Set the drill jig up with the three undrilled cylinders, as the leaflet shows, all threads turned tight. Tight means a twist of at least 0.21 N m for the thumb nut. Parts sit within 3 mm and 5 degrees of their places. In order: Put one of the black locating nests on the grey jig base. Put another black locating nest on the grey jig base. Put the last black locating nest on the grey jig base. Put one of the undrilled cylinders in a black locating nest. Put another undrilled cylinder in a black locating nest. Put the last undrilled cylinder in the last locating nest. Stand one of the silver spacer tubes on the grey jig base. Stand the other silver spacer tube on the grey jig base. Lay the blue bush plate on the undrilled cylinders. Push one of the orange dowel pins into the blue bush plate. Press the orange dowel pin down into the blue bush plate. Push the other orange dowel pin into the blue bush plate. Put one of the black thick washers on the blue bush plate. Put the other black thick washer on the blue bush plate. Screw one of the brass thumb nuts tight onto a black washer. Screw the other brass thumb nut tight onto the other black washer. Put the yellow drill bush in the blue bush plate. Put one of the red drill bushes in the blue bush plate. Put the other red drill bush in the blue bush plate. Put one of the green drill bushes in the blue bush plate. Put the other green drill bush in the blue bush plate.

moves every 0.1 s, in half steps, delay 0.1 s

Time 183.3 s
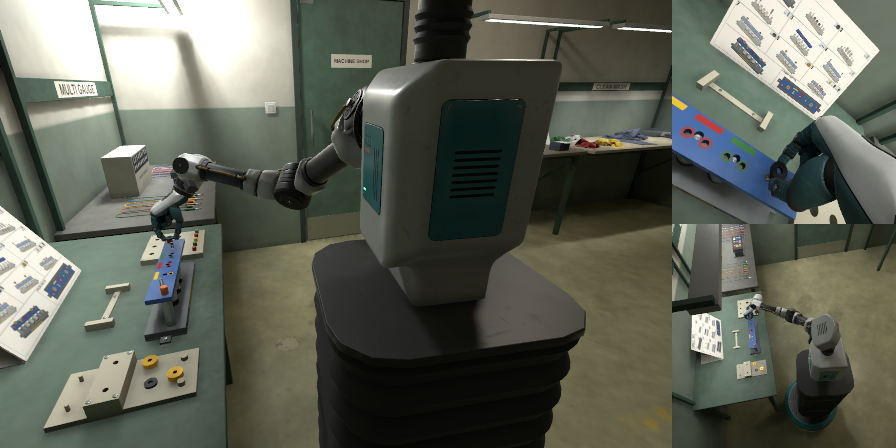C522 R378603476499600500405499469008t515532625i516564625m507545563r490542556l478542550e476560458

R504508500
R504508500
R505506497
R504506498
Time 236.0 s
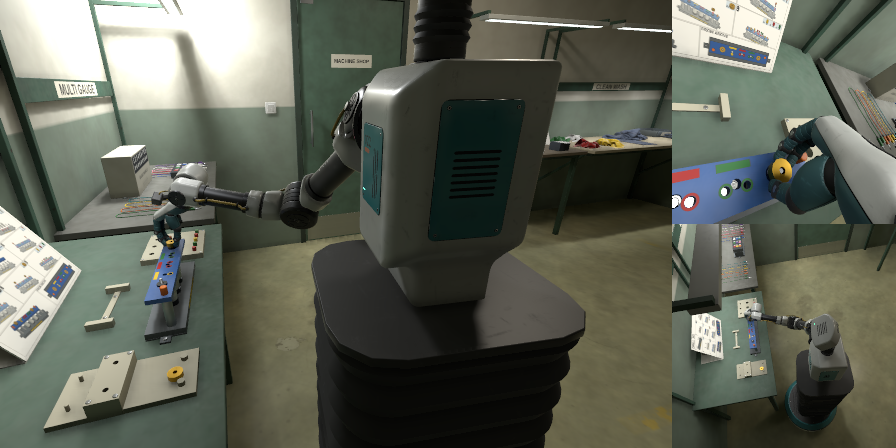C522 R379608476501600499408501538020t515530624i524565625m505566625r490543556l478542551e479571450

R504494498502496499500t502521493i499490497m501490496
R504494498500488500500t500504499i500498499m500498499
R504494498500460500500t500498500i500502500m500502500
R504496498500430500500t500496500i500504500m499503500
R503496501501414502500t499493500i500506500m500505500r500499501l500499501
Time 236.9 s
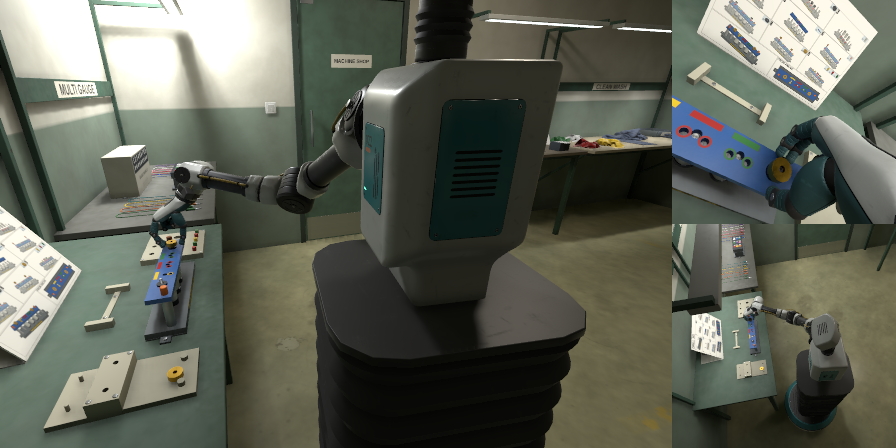C522 R379608477501600500404501472036t515522624i523573625m506572625r490541559l478540553e475562456

R504494494501460502500r500500502l501499503
R505494496
Rr500500502
Rr500500502l500500502
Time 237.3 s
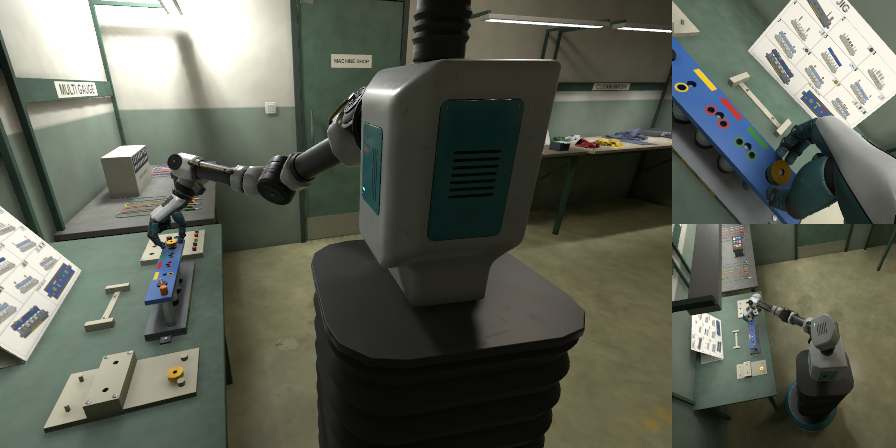C522 R378608476500600500417500444034t515522624i523572625m506571625r490541563l479539557e467555454

Rr500500502
Rr500500502
R503496496500502500500t500505500i500497500m500496500
R503496496
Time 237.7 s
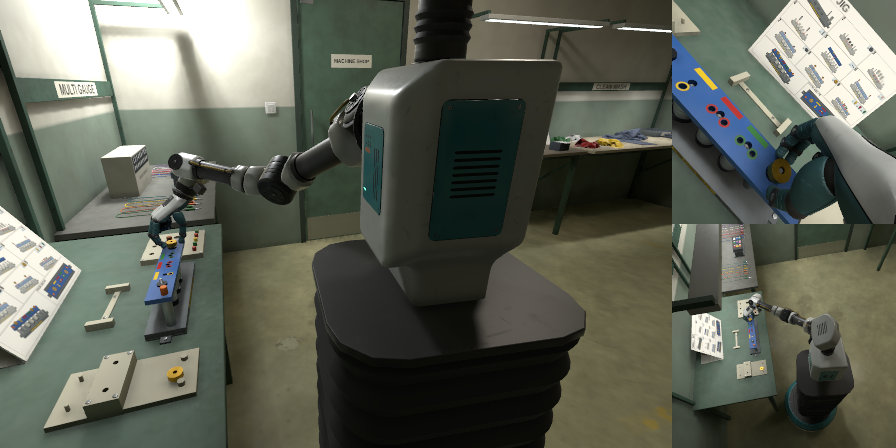C522 R379608476500600500417500445034t515523624i523572625m506571625r490541565l479539559e467555454

R503496496500504500500t500505500i501497500m500496500
R503496496500506500500t500500499i500497500m500496500
R505496496500506500500t500499500i500497501m500496501
R505494497500506500500i500497500m501500500
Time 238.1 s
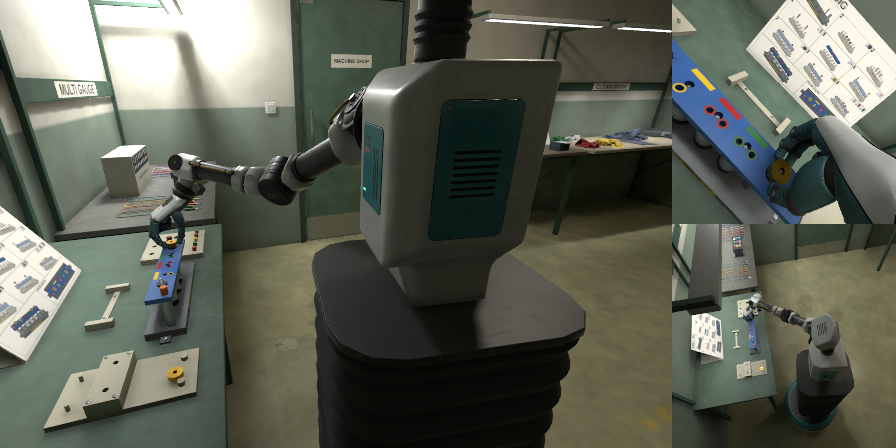C522 R378608476501600500415500447026t515526624i524568625m506566625r490541566l479539559e468556454

R504496498500512500500i500495500
R504496500500530500500i500495500m500501499
R504496498500548500500t500505499i500499499m500497499
R505496497500556500500t501515496i499495498m499492498r500500498l500501498
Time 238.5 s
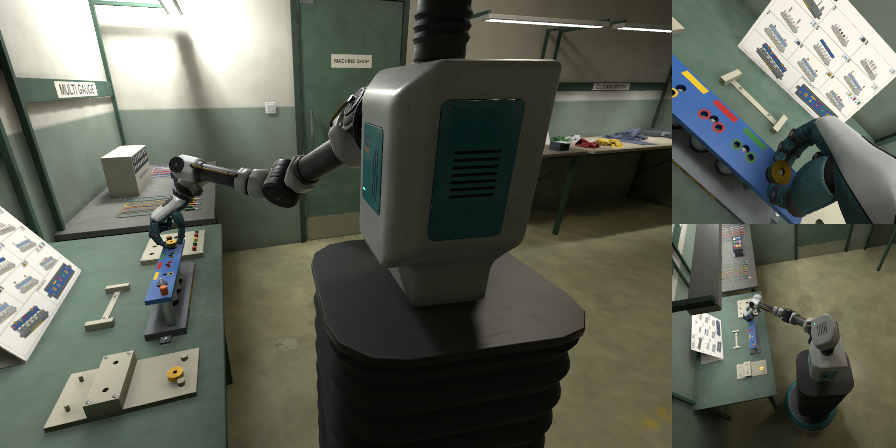C522 R378608476501600500411500455025t515525625i524564626m507566625r490541566l479539559e471558455

R504496498500558500500t502524492i498490496m499487495r500500497l501500497
R504496498500558500500t503523492i498489496m499486494r500500497l501500497
R504494498500558500500i498488497r500500497l501501497
R504494498500558500500i498489497m500486495r500500497l501500498
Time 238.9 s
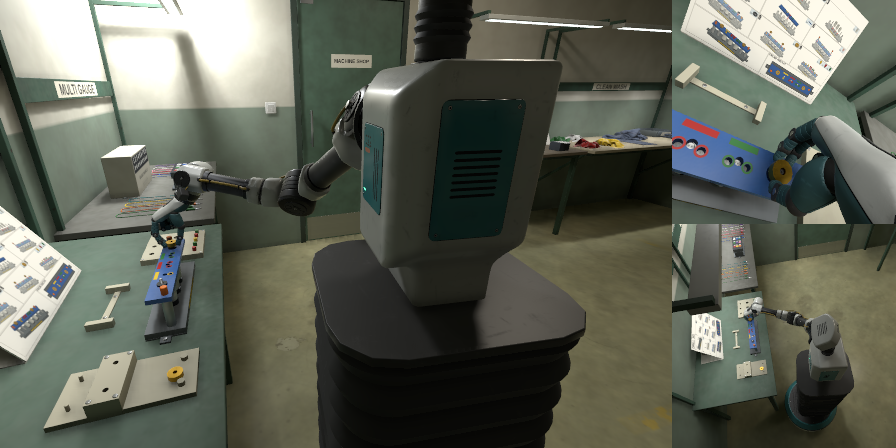C522 R379608476501600499401501487021t515529624i524564625m506566625r490541563l479539557e479565456

R503494501500550500500t503523492i498488496m500485494r500500497l500500498
R504494500500532500500t503527490i498487495m499484493r500500497l500500498
Rt504530488i498485494m499482492l500501498
R504494500502502499500t505532487m499481492r500501498l500501498
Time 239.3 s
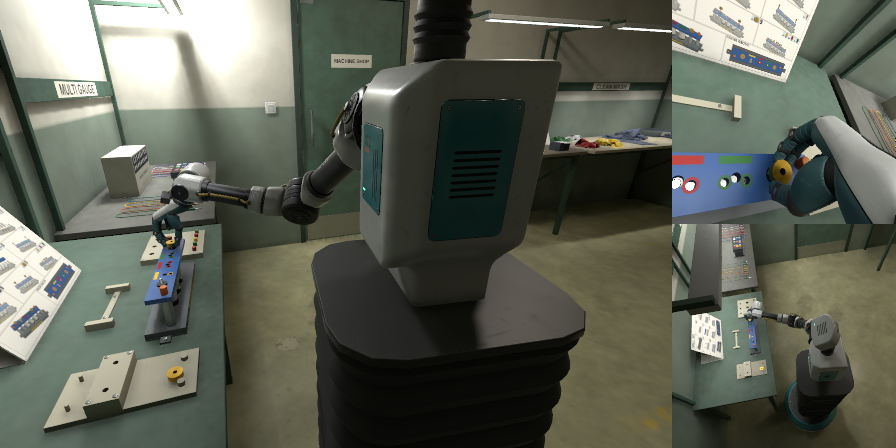C522 R378608476500600499403501524020t514529624i524563625m506566625r490541559l479539554e480569453

Rr500501498
Rl500501499
hold
Rm499480491r499501499l500501499
R504494500500508500500
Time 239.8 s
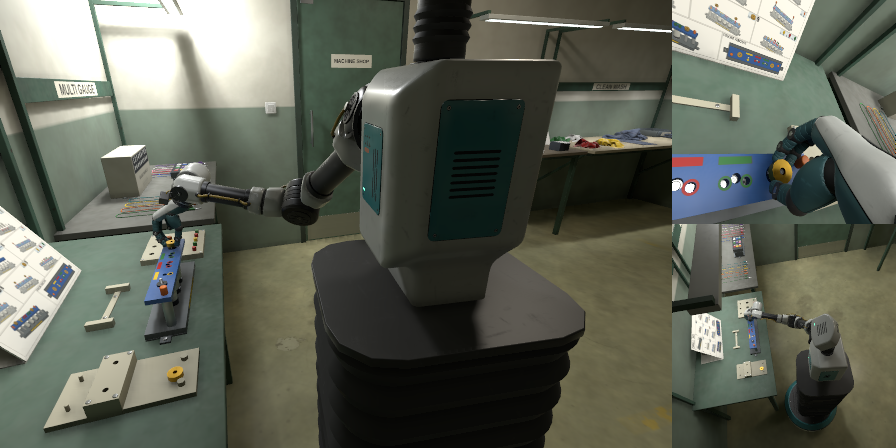C522 R378608476501600500403501525020t514530624i525562625m506566625r490542557l478541551e480569452

R504494500500522500500
R504494500500526500500
hold
Rt507531487r500501500
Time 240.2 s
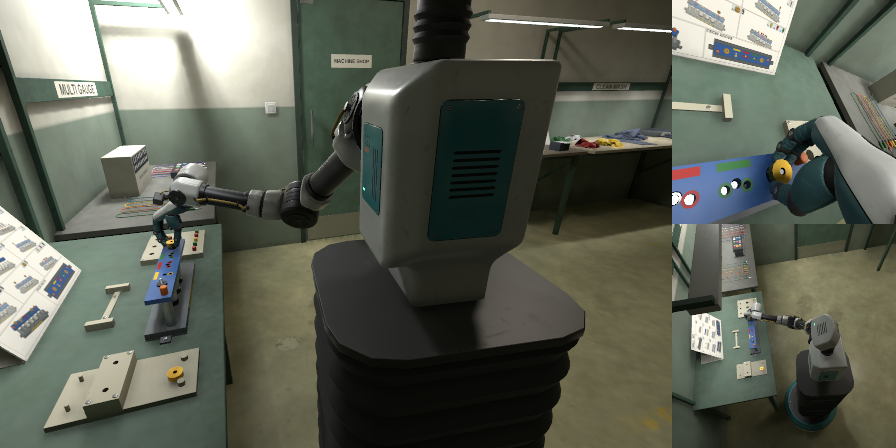C522 R378608476500600499407501537019t513530624i525562625m506566625r490542556l478542551e480570451

hold
hold
hold
R504496498t508531487i496485495
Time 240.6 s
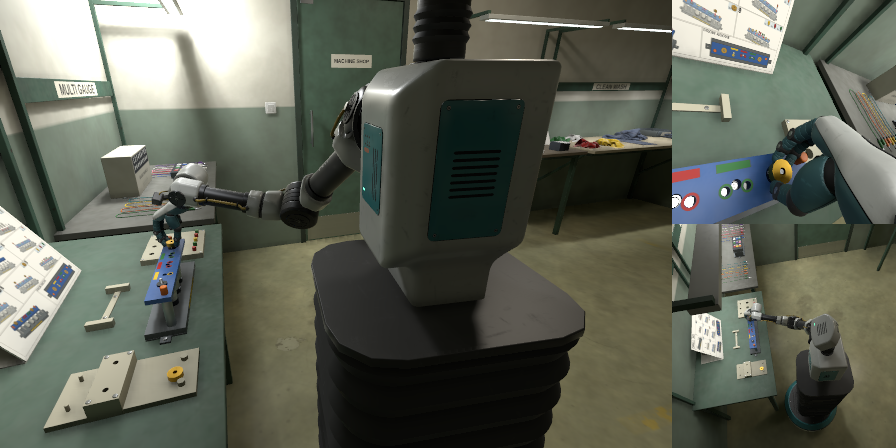C522 R378608476500600499407501537019t513530624i525562625m506566625r490543556l478542551e480571450

hold
hold
hold
R504496500500498500500t507526490i497488495m499484493
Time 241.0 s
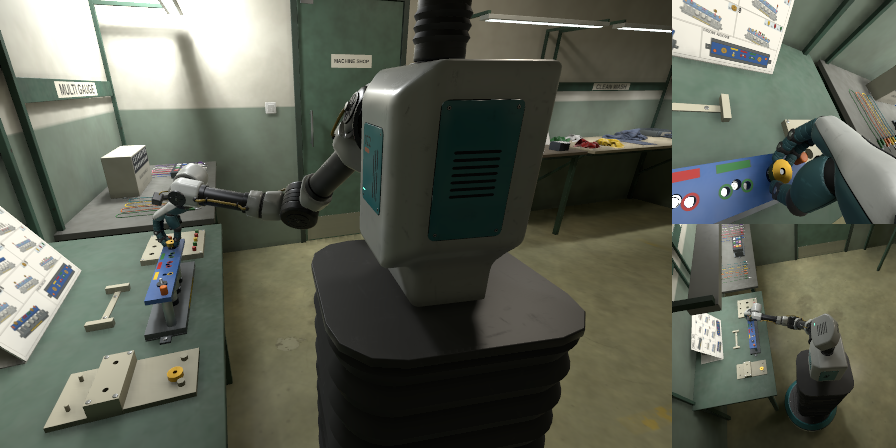C522 R378608476500600499407500537020t514530624i525562625m506566625r490543556l478542551e479571450

R504496500500490500500t503510498i499495499m500493498
R504496500500460500500t500499500i500501500m500501500
R504496500499430498500t500497500i500503500m500503500
R504496500500414500500t499496500i500504500m500505500
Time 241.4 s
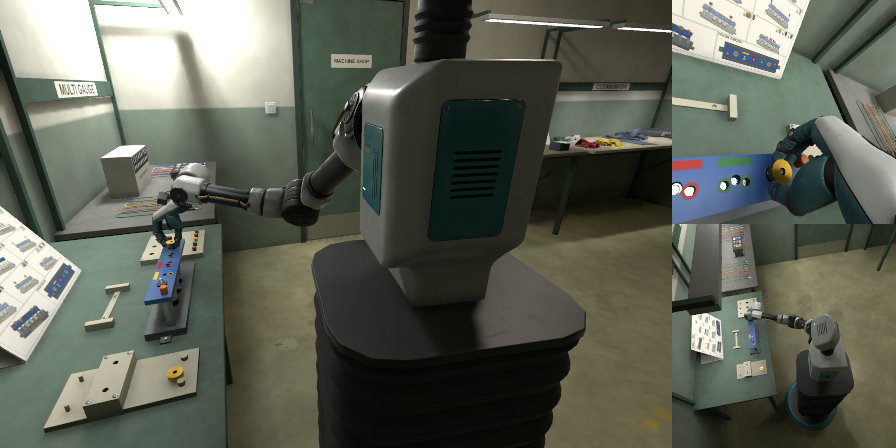C522 R379608476500600500402500522023t515528624i525564625m506567626r490543556l478542551e480570452

R502496499500414500500t500494500i499506500m500506500r500500503l500499501
R501496497498416501500i498506500m500502500r500500504l500498505
R501494497498420501500t501498500i499503500r500499504l500499504
R502494495499436503500r500499503l501499506
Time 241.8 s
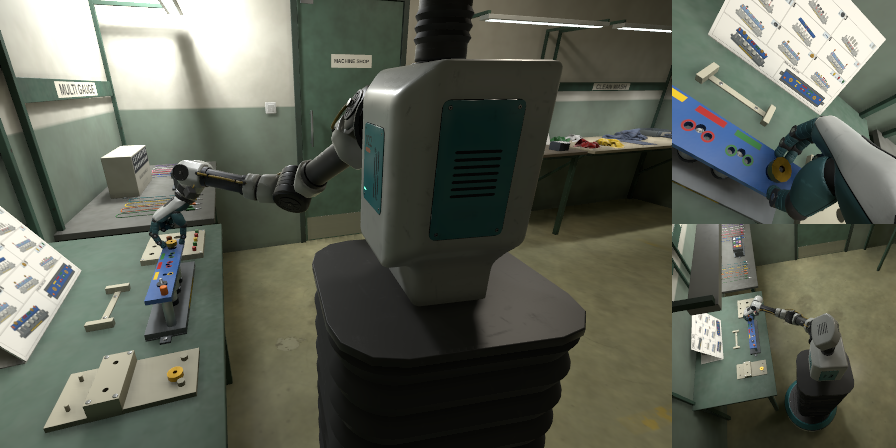C522 R379608477501600500406501465035t514522624i524572625m506572626r490543559l478540554e475562456

R504494494501462502500i500499500r500497504
R505494496r500498504l501499504
R505494497500498500500r500499503
Rr500500502
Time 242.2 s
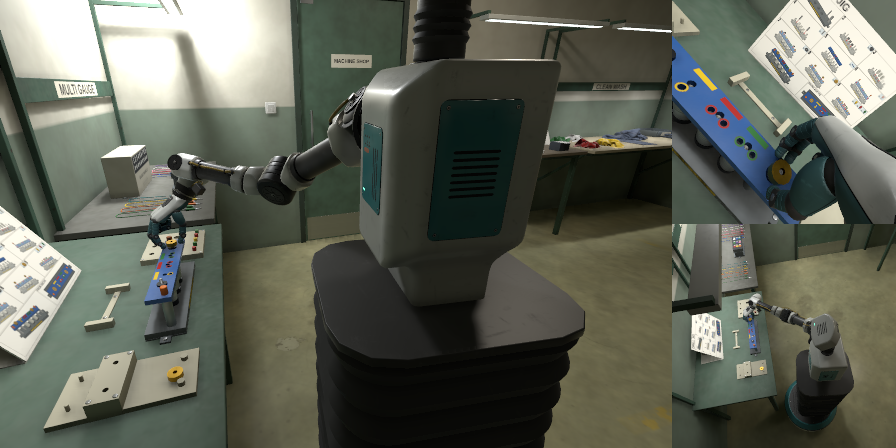C522 R378608476500600500417500445034t515522624i524571625m506571626r490540564l479539559e467555454

hold
Rt500503500i500496500m500496500
R503496496500502500500t500504500i500495500m500494500
R503496496500504500500i500495500m500494500
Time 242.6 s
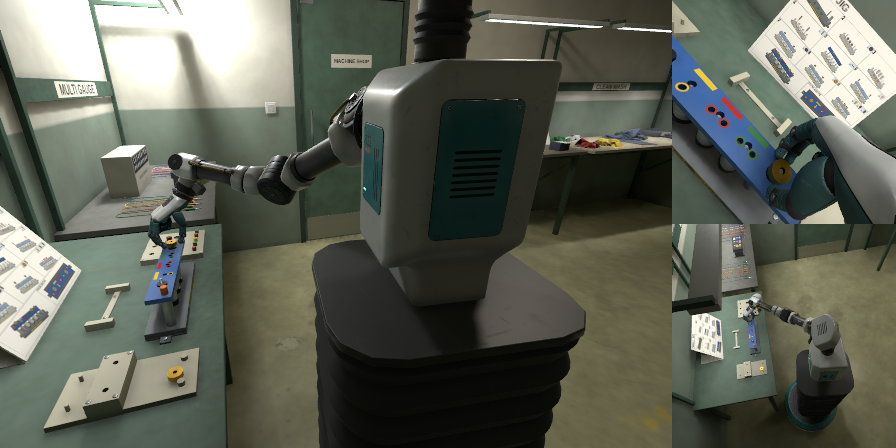C522 R379608476501600500417500445030t515524624i524569625m506569626r490540566l479539560e467555454

R504496498500504500500t500504501i500495500m500494500
R504496498500504500500t500503500i500495500m500499499
R505494497500506500500t500499500i500494500m500500499
R505496497500508500500t501511497i499495498m499493497l500500499
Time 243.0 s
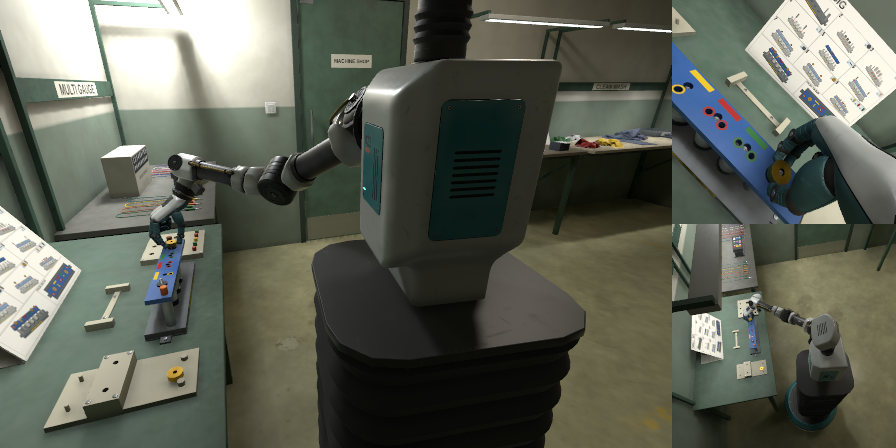C522 R378608476501600499415500447024t515526625i524564626m507566626r490540566l479539560e467555454

R504496500500522500500t503524492i498490496m499486495r500500497l500500498
R504496500502540499500t504533487i497485494m499482493l501500497
R504494500503552501500t504534486i497484494m499482492r500500497
R504494498501558502500m499481492r500500497l501501497
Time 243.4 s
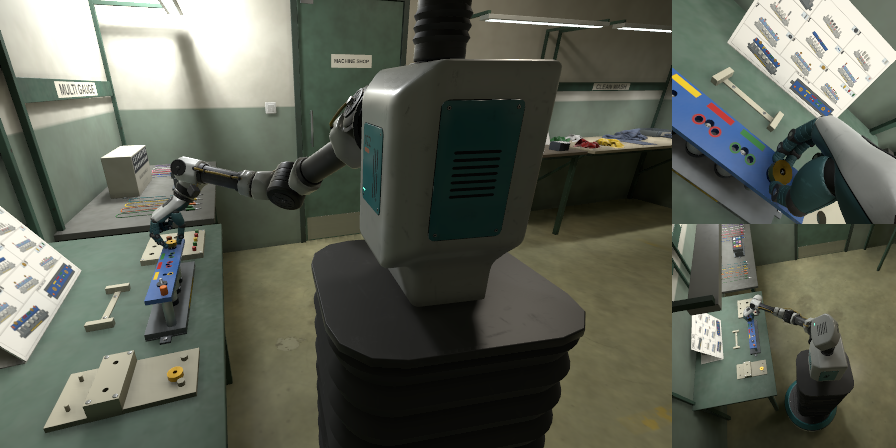C522 R379608476501600500407501464020t513529624i524562625m506565625r490540563l479539557e472559455

R503494501500560500500t508532487
R503494501500560500500r500500497l500500498
R503494501500558500500t510531487r500501497l500500498
R503494501502558499500
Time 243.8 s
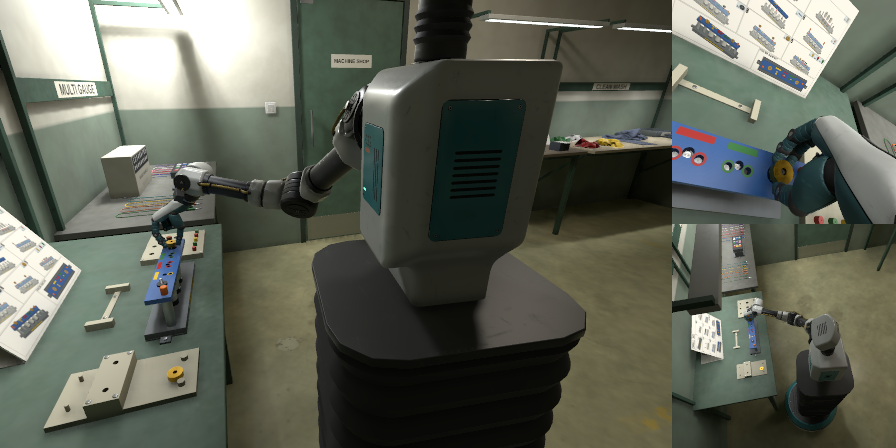C522 R379608476501600499400501502018t510530623i525562625m505565626r490540560l479539554e479565456

R503494501502542499500t512531487m500480491r500501498l500501498
R504494503
Rt515531487i496485494r500501498
Rl500501499
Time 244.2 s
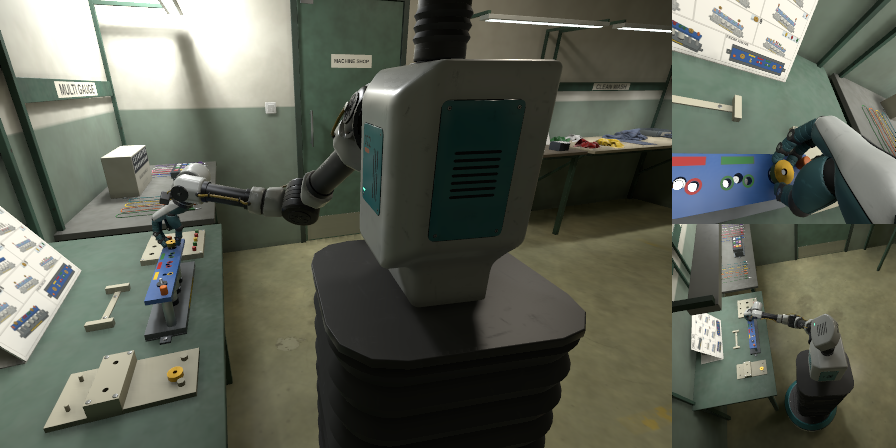C522 R378608475500600499403501524018t508530623i525561625m504565626r490541557l478540552e480569452

hold
R504494503502510499500t516532486r499501499l500501499
R504494503502524499500
R504494503502532499500
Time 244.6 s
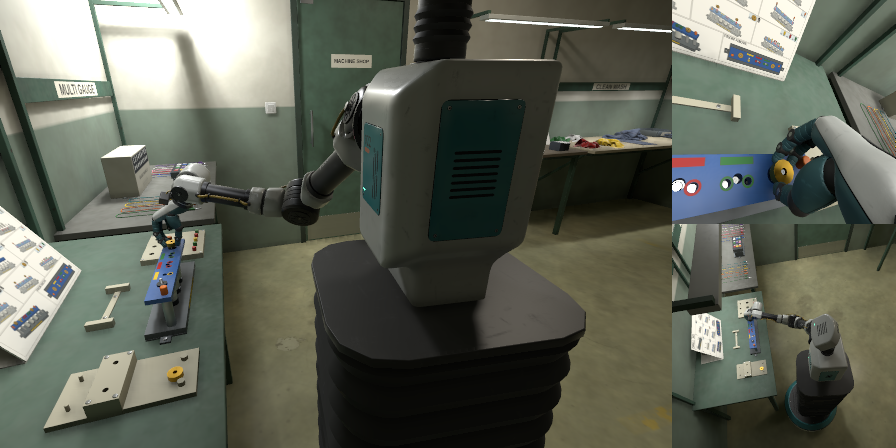C522 R378608475500600499404501527018t509530623i525561625m504565625r490542556l478542551e480569452

R504494503502524499500t516532486i496484493r500501500
hold
hold
Rt518532486i495484493
R504496498500500500500
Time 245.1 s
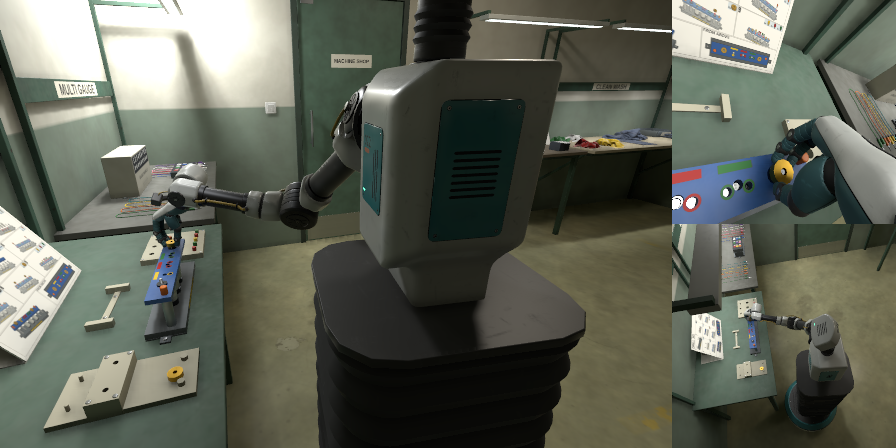C522 R378608475500600499407500538018t509530623i526561625m504565625r490543556l478542551e479571450

hold
hold
hold
Rt518533485i495482493
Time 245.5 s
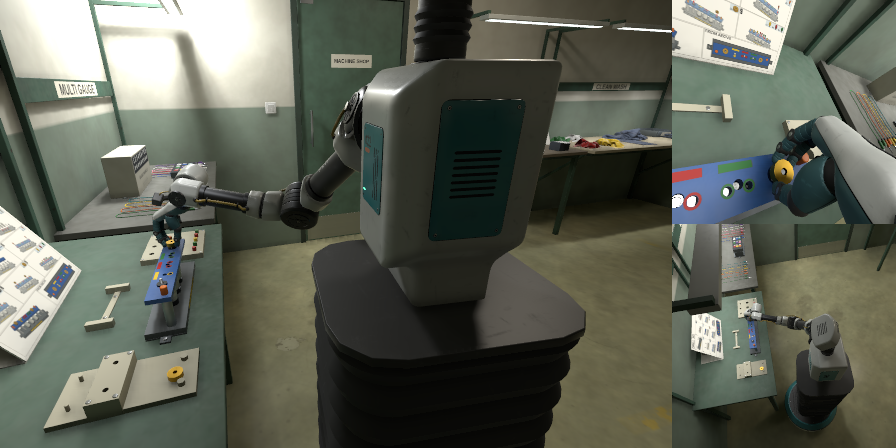C522 R378608475500600499407500537018t510530623i525561625m504565625r490543556l478542551e480571450

R504496498500500500500
hold
hold
hold
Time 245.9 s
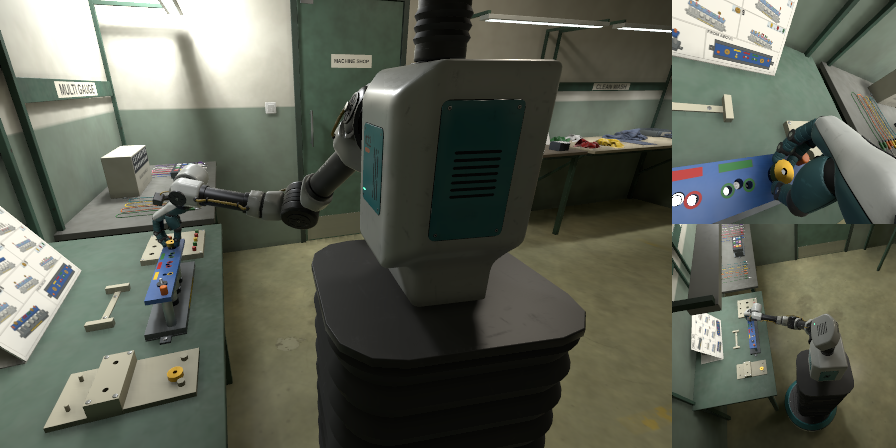C522 R378608475500600499407500536019t512530624i524562625m504565626r490543556l478542551e480571450

Rt512521493i497489496m501488495
Rt502504499i499498499m500498499
Rt500498500i500502500m500502500
Rt500496500i500504500m500503500
R502496499t502492500i500508500m500507500r500499501l500499501
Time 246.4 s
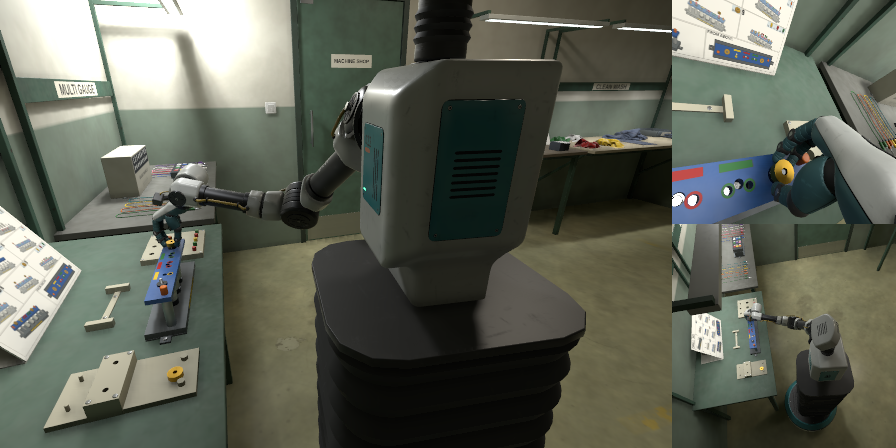C522 R378608475500600499407500536021t511529624i525563625m504567626r490543556l478542551e480571450

Rt503490501i500512500m501511500r500499502
Rt503493501i499510500m502506500r500498506l501498505
Rt502497500i499504500m502501499r500499504l501499504
Rt501500500
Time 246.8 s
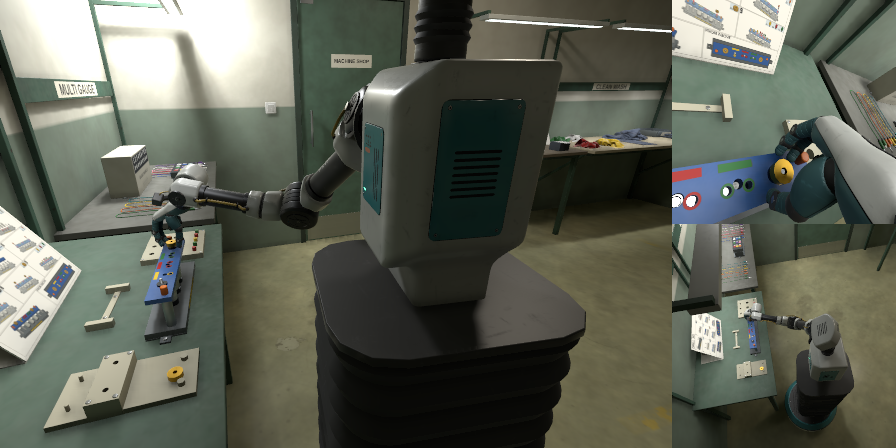C522 R378608475500600499407500537042t514519624i525575625m505577626r490541559l478540553e479571450

Rr500500502l501499503
R502488499500502500500i500499500
R504468503500506500500r500500502
R508452494502500499500r500500502l500500502
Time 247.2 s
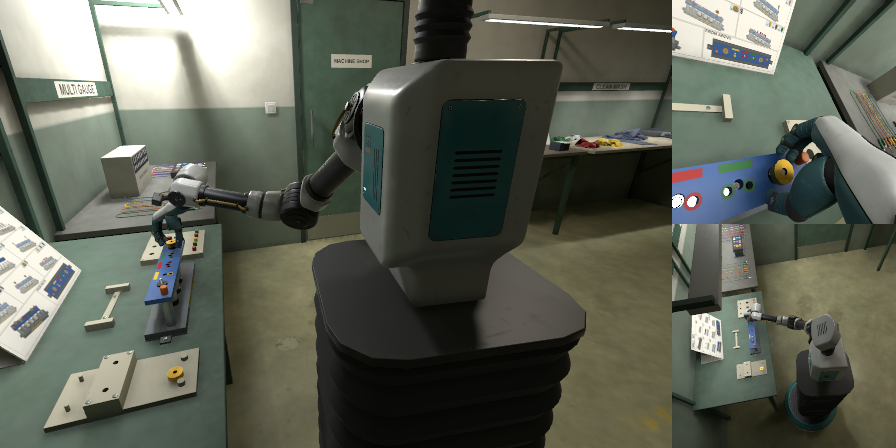C522 R378608475500600499407501537042t514518624i524575625m506575625r490541563l479539557e479571450

R516452470502486499500r500500502
R527466442500472500500r500500502
R535480422500462500500
R540492414500460500500r500499501
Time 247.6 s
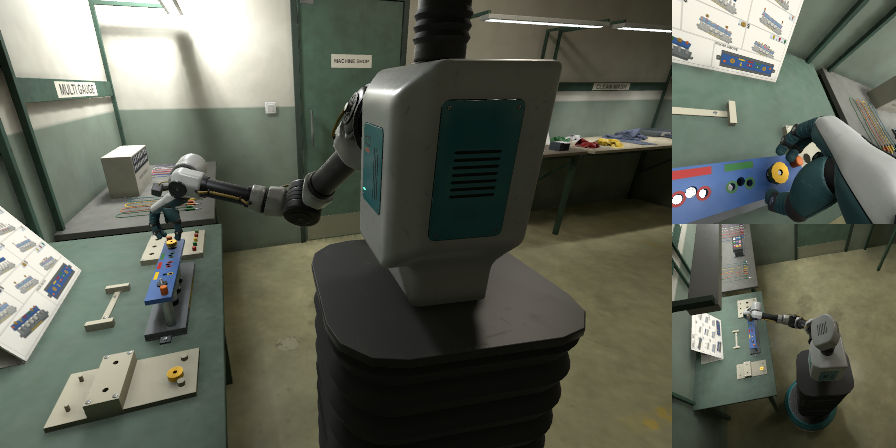C522 R380601472500600500406500533041t514519624i524575625m506575625r490541565l479539559e482570453

R540498409499458498500
R540500409497458499500
R538500410497456499500
R537500408498456501500
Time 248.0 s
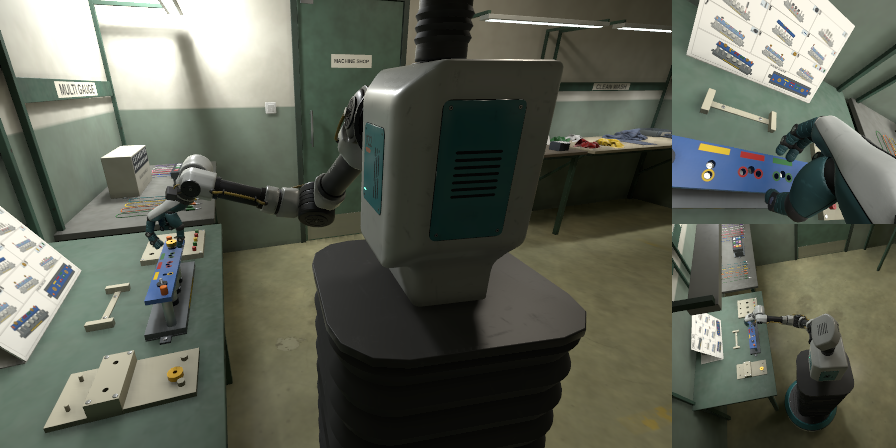C522 R387600456501600500400501507041t514519624i524575625m506575625r490540566l479539559e490572456

R537502408500458500500
R539502407500458500500
R538500410500458500500
R540500409499458498500
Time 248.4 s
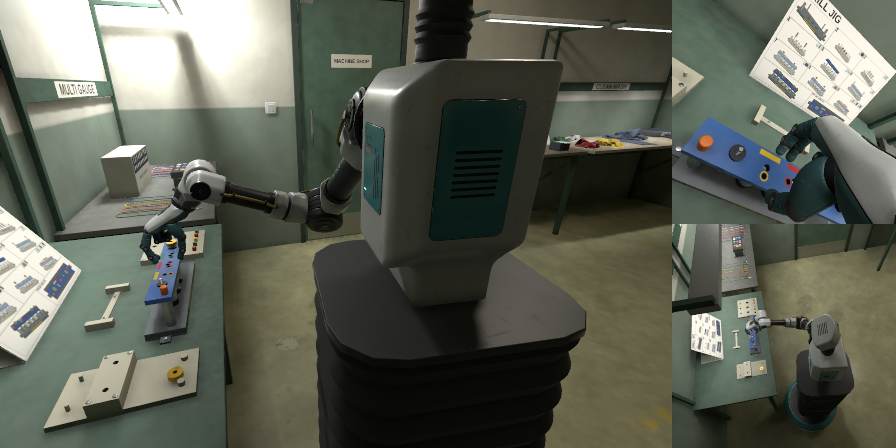C522 R396601436500600500403500474041t514519624i524575625m506575625r490540566l479539559e494576454

R538500410499458498500
R538500410500458500500
R536500411498458501500
R537500408498458501500
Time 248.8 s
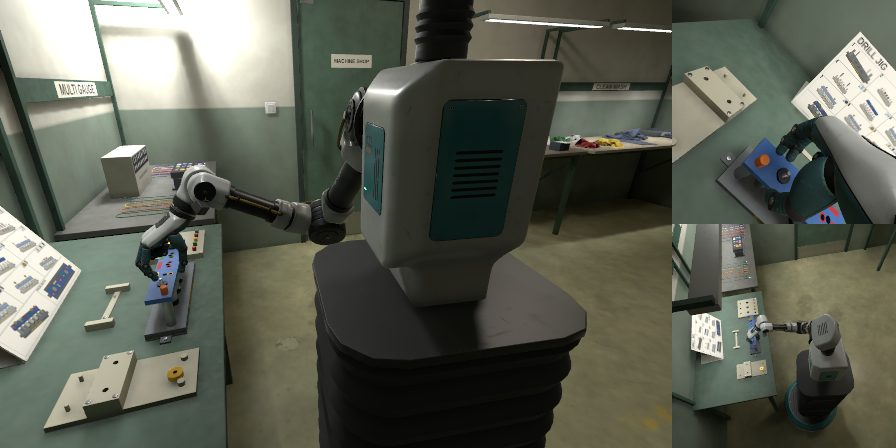C522 R403601419500600501415501448041t514519624i524575625m506575625r490540566l479539559e495582446

R537500408499458498500
R537500408500458500500
R537502408500458500500
R540504409500458500500
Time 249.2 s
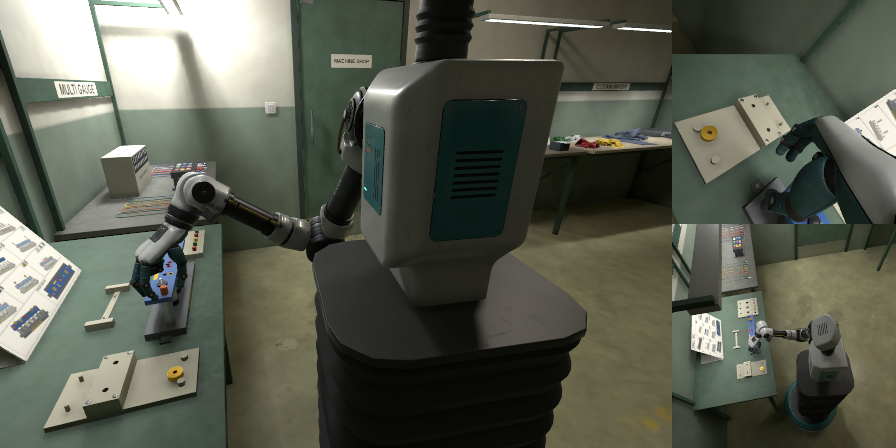C522 R410602401500600500433500426041t514519624i524575625m506575625r490540566l479539559e495589432

R538510410499458498500
R536522415499458498500
R532540424500458500500
R526556440500462500500
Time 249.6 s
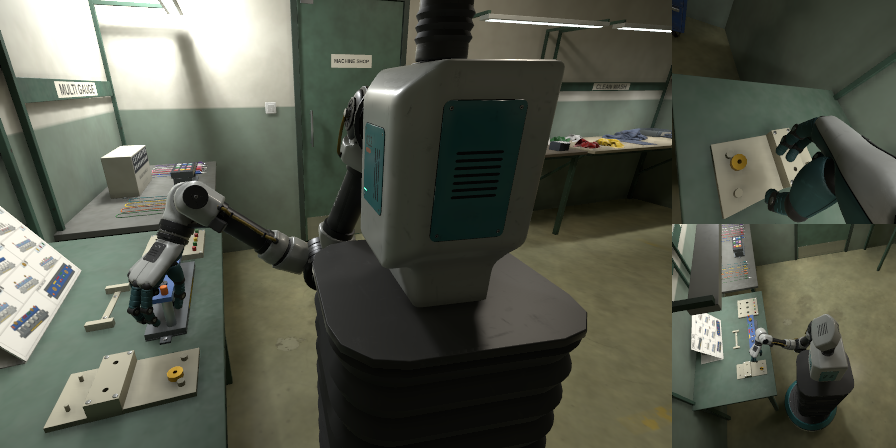C522 R417604386500600500454500411041t514519624i524575625m506575625r490540566l479539559e495593412

R516576465502470499500
R508580485500480500500
R503572496500490500500
R502550499
